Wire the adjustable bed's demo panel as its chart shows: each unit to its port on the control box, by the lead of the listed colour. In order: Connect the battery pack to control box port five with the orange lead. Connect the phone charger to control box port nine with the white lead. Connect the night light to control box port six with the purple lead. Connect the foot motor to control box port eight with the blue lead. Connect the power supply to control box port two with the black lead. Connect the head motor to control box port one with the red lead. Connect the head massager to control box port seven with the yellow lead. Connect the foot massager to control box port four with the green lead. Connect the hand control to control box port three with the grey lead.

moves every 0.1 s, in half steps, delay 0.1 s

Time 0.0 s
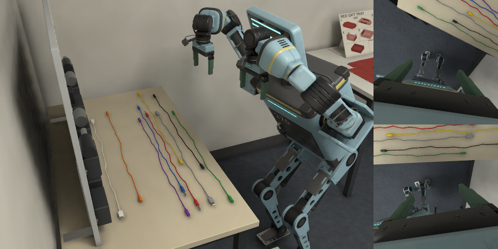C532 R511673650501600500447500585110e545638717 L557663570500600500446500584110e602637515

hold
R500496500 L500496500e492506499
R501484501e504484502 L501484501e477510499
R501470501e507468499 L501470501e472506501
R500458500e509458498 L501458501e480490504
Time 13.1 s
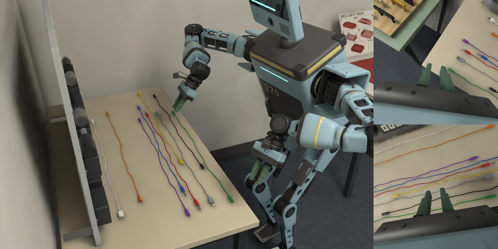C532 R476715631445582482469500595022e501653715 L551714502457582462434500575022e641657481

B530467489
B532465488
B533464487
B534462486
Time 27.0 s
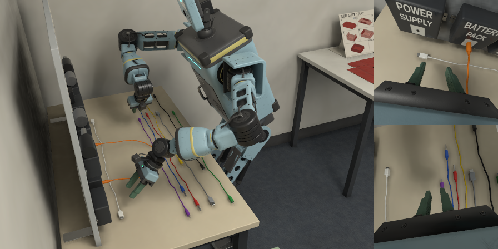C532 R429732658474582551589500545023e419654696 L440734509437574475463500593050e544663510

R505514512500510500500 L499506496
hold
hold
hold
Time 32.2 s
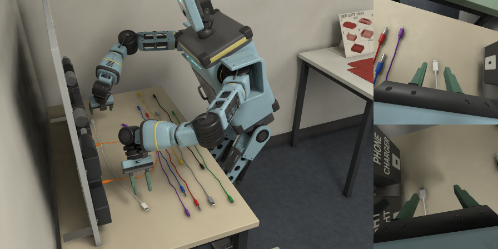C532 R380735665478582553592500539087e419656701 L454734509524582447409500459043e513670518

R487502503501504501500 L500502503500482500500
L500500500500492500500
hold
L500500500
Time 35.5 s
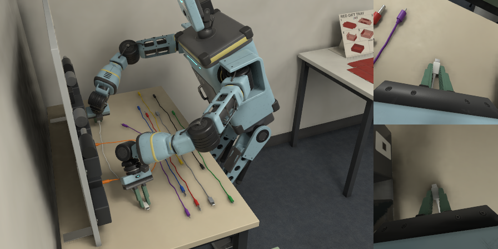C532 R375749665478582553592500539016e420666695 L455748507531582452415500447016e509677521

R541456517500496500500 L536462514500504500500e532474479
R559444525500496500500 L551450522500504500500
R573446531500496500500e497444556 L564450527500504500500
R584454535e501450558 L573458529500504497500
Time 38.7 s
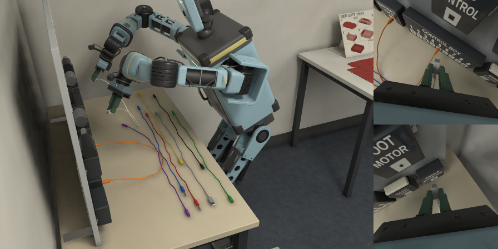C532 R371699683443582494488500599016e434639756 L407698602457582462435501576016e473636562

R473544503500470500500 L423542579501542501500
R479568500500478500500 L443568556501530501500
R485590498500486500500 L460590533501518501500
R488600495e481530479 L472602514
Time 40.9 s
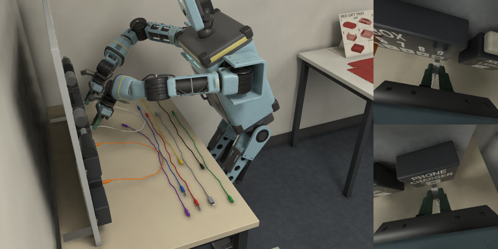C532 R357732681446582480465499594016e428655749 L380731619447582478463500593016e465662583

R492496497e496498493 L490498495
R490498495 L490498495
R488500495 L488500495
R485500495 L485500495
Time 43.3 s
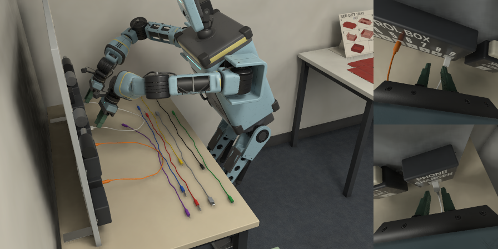C532 R360728681445582483469499595027e429653751 L390723612449581473453500588024e467654572

R550480493499516499500 L597494420500466497500
R552484492499518499500 L594498417499466499500
R552488489500520500500e498488494 L592500411499464499500
R551492485500522500500 L589500408500464497500
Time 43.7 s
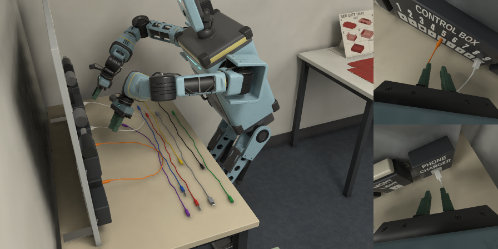C532 R371723680444582489481500598024e430652753 L411721595457582462434500575024e473649556

R549496480500522500500 L584500407500466497500
R550498478500522497500 L581504404499466499500
R547498475500522497500 L581502402499464499500e557494434
R546500470501522499500 L580500400500464500500e562494437
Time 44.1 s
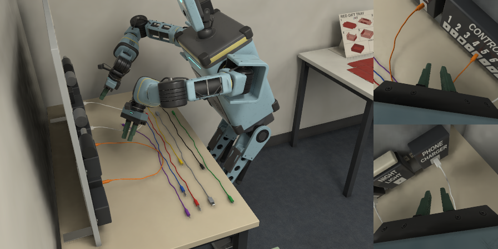C532 R382721676443582498498500600024e428650748 L430721575468582452417500555024e484647540

R544502469500522500500 L578500401500466500500e571498435
R543502464500522500500 L578502401500466497500e575498439
R542506466501522499500 L578502404500466497500e580502443
R540506464500522500500 L578500404500466500500e584500450
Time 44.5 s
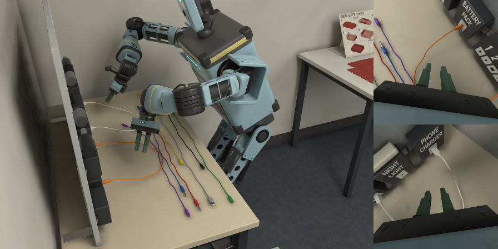C532 R392721669443582508515500599024e423650737 L448721554481582446405500532024e499646526

R539512466500524500500 L580504406500466500500e591504452
R539516466500524500500 L580506406499466499500
R539520466499522499500 L581512407499466499500
R537522467499520499500 L581516410500466500500
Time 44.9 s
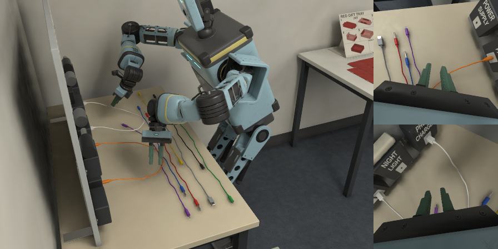C532 R401724661445582518532500595024e419652723 L465722533496582443400500507024e519648515

R536528471501522499500 L579524411500466500500
R534532472501522499500 L576530414499468499500
R531534475500518500500 L569538418499468499500
R527532479500516500500 L560540423500470500500
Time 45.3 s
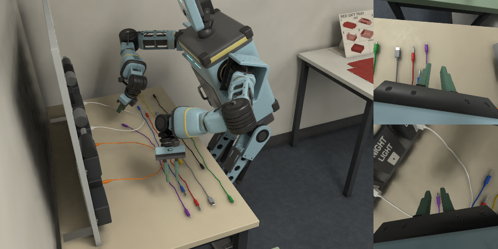C532 R409729655450582527547500588024e418658710 L483727514511582444402500481024e540653510

R518524484500512500500 L542532444500478500500
R512516489500508500500 L525522465499486501500
R504508496 L510510484
L503502497500498500500
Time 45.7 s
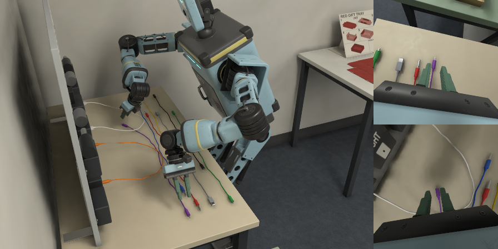C532 R413735651452582532556500583024e419663703 L493734501520582447407500464024e548657510

hold
hold
R497514503 L502512496
R494528505 L503526492e500516500
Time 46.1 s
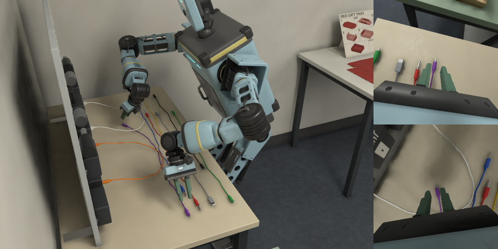C532 R413735651452582532556500583024e419663702 L493734500521582447407500463024e549657510

R491540505 L504540489500498500500e497524500
R491544505499498499500 L502546487
R494536505 L502538490
R496526504 L502526496500500500500
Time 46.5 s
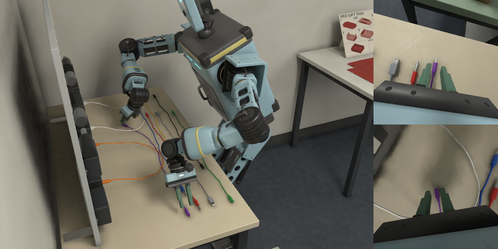C532 R412743652453582532555500583024e419667703 L494742498521582447407500462024e548661510

R499520501 L501520499
R500520500 L500520500
R499514499 L500514500
R500510500 L500510500
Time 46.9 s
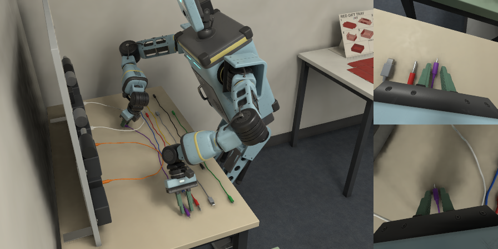C532 R411748653453582532555500584024e419670703 L494747497522582447407500462024e546663510

R500506500
hold
R500506500500500500500
hold
hold
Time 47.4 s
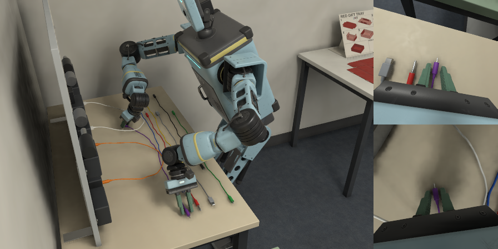C532 R411749652452582532555500584024e419671702 L494748497522582446407500462024e545663510

R501504499 L500502500
R503502497 L500500500
L500502500
R503504497499500499476 L500504500500500500476
hold
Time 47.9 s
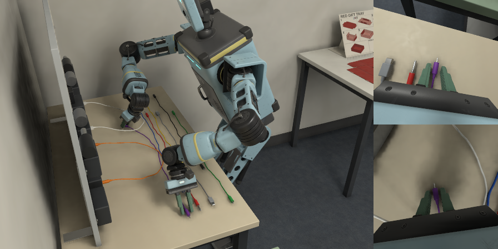C532 R411749652452582532555500583024e419671702 L494748497522582447407500462024e546663510

R502504496
hold
R499502496 L499502499
R500494497 L501488501
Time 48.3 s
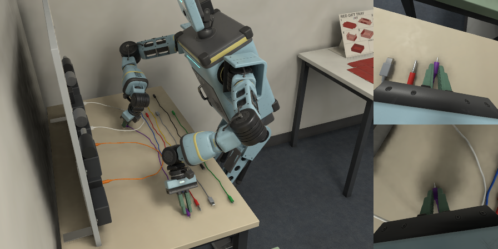C532 R412749652453582532555499583012e419671702 L494748498522582447407500462011e545663510

R500482497499498501500 L502468506500502500500
R500464500e497472503 L503438513500504500500
R500452503 L504418520500504500500
R499450501500498500500 L501404531500506500500
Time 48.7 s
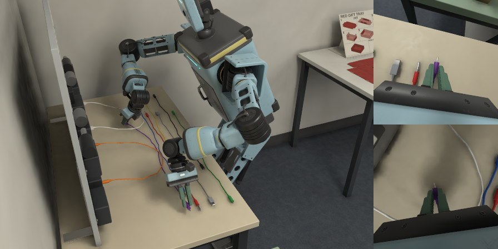C532 R412743652452582531554500584012e419668703 L495738500520582446407500465011e549661510

R497456500500494500500 L499398541500508500500
R496460501500492500500 L496396549499510499500
R494464502501492499500 L489400557500510497500
R489468502500490500500 L477410571500516497500e463462498
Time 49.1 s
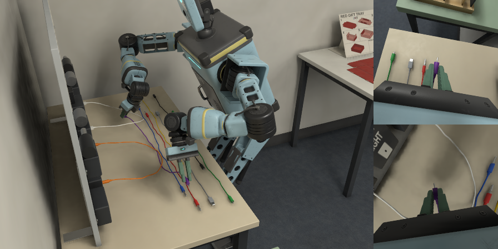C532 R411734652450582529550500586012e418661705 L494716509516582445404499471011e555657510

R484474500500486500500 L464426583499520499500
R482478500500484500500 L450446592500524500500
R482482500500484500500 L439464600501528499500e400454514
R479484500500484500500 L433474602501532499500e389428529
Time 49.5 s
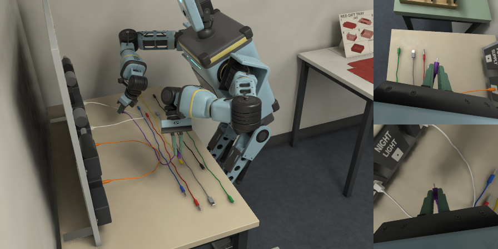C532 R408728652448582523541500591012e418657709 L485701528507582443401500487011e543649510

R477486501501482501500 L431478601500532500500e391426540
R476488500500480500500 L426482597500534500500e397438546
R474490501500478500500 L419490593501538499500e405448552
R470488500499474501500 L410494588501542501500e413458556
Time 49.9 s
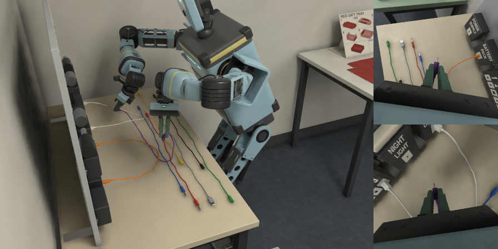C532 R402725652445582516528500596012e418654714 L469697549493582443401500513011e519635518

R472496501500472500500 L404500582501546501500e422482553
R470492500500470500500 L400502577501548501500e432496547
R472494501500470500500 L398506574500548500500e436502546
R472494501499470501500 L398506574500548500500
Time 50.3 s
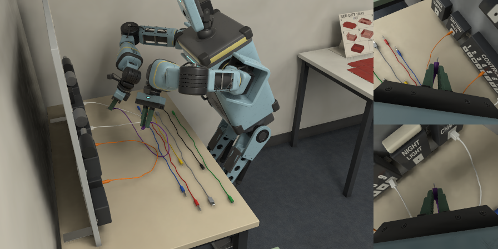C532 R396724652443582504506500600012e419651721 L448697567474582449411500546011e501629530

R470496500499470501500 L395508577501548501500
R470498500500470500500 L395514574501548501500
R469500498500472500500 L395520569501548501500
R469504498500474500500 L395534563501548501500
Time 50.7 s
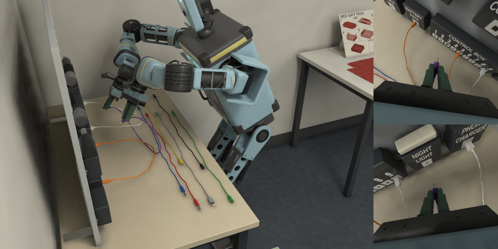C532 R390723653444582491484500599012e421651729 L426699584458582461432501574011e488632541

R468510497500474500500 L397548556501546501500
R468518497500480500500 L412564543501538501500
R469522495500484500500 L426578531501528501500
R471524491499490501500e497508487 L444590515500518503500
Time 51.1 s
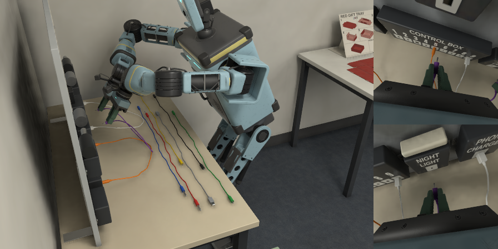C532 R383726652446582481467500594012e421652733 L405711595449582476458500591011e479641549

R472526490 L459592502499510501500
R474522488 L469576492
R475518490 L474554488
R481508493 L479530489
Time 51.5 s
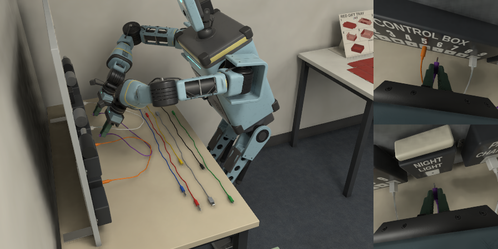C532 R376731650447582479464500593012e421654730 L396728596447582479464501593011e474653555

R488506495 L488518492
hold
L499502499
hold
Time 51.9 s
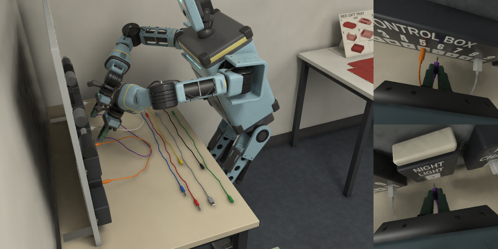C532 R374732649447582479464501593012e420655728 L394731595447582479464500593011e473656556

hold
L499500499
R494500500 L497500497
R490500498503498500500 L495500497
R490500498 L492500497501498501500
R490498498 L492500497
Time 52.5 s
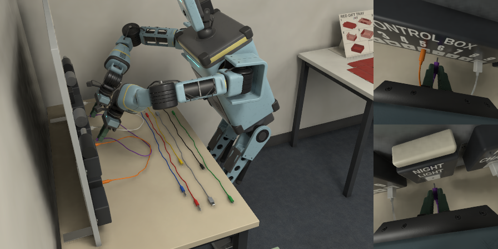C532 R373733649447582479464500593012e420655728 L393731594447582479464501593011e473656556

R490498498 L493500498
R489498496 L493500498
R489500496 L492500497
R489500496 L490500495
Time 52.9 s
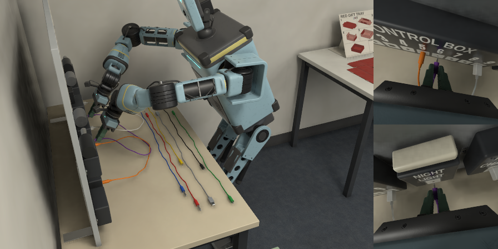C532 R371732648447582479463499593012e420655727 L391731594446582479463500593011e472657556

R490500498 L490500495
R489500496 L490500498
R486500496 L488500495
R486500496 L485500495
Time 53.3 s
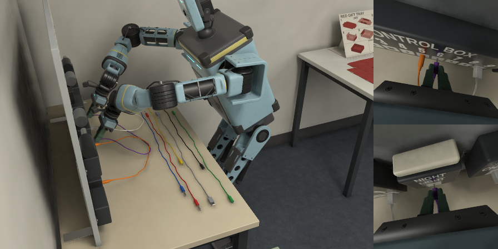C532 R369732647447582479463499593012e420655726 L390731593447582479463500593011e472657557

R485500495 L483500493
R483500496 L483500493
R481500493500500503500 L481500493
R478500493 L476500491
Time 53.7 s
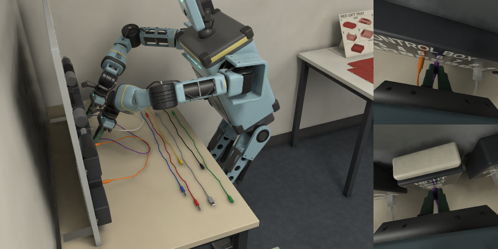C532 R368732647448583480463499593012e419655724 L389731592447582479463500593011e472658558

R474500491 L474500491
R476500491 L476500491
R478500493 L476500491498500504500
hold
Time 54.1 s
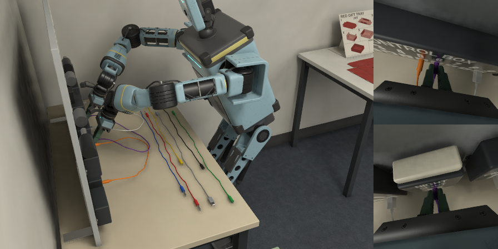C532 R367732646448583480463499593012e419656723 L388731592448583479463500593011e471658559

hold
hold
hold
R483500496498500504511 L483500493500500506511
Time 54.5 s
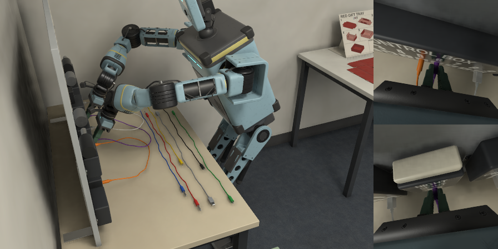C532 R367732646448583480463499593012e419656723 L388731592449583479462501593011e471658559

R489500496 L489500496
R499504501 L494500500
R500504506 L507504505
R501502504 L507500505
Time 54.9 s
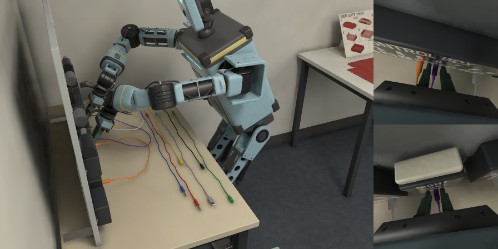C532 R366732646446582480463499593023e419655724 L387731592447582479462500593022e471658558

R507498502 L508496501
R518484508499504499500 L520486496500496500500
R529470517499512499500 L537472491500490500500
R549460534500526500500 L569462482500480500500
